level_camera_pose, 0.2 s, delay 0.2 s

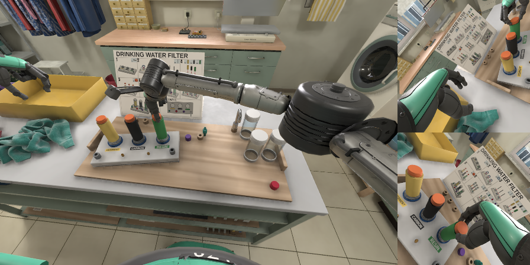R -158 365 423, -1 100 1, -40 -1 92, 24, tips 14 24 125, 24 63 126, 6 64 124, -10 43 56, -22 42 51. L -548 276 443, 0 100 0, -61 0 -79, 46, tips 15 -16 124, 24 -77 125, 6 -77 125, -10 -40 66, -21 -39 59. Base. Head 7 45. Camera 1391, 0 74 68, 100 1 0
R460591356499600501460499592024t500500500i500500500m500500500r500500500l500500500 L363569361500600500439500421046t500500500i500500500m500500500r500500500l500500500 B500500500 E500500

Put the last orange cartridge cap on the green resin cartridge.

R460591356500600500460500592028t500498500i500502500m500502500r500499500 L363569361500600500439500421069t501512500i500488500m500489500
